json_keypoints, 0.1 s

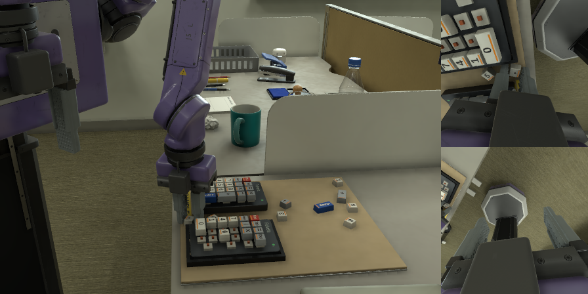R 386 -175 271, 0 0 -100, 0 -100 0, 94. L 352 134 21, -2 8 -100, -95 -31 0, 22. Base. Camera 794 -404 466, -52 75 -40, 82 57 -1
{"right": {"points": [386.3, -174.7, 390.6, 386.4, -117.5, 270.7, 386.5, -231.5, 270.5]}, "left": {"points": [354.6, 123.9, 140.8, 332.2, 127.2, 21.2, 371.8, 140.3, 21.4]}, "base": [0.0, 0.0, 0.000]}

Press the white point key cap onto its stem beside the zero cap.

{"right": {"points": [386.4, -174.8, 390.5, 386.4, -117.7, 270.6, 386.6, -231.7, 270.4]}, "left": {"points": [354.9, 124.6, 138.7, 332.1, 127.6, 19.1, 371.7, 140.6, 19.1]}, "base": [0.2, 0.0, 0.000]}
